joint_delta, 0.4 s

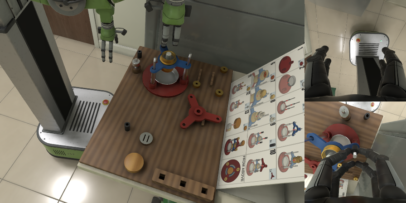R joints -15 -10 66 52 126 140 47, 501 -86 1004, 1 0 -100, -7 100 0, 14, tips 19 -15 147, 18 15 147, -18 6 144, -18 -8 144. L joints -16 -30 1 94 158 78 -96, 208 161 696, 0 0 -100, 0 -100 0, 126, tips 18 74 147, 18 -74 147, -18 -74 147, -18 74 147. Torso joints 829. Base. Camera 483 -732 1526, -2 58 -81, 99 11 6

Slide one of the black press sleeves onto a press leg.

R499496517495488516488511t500493500i500508500m500511501r500490501 B500500500
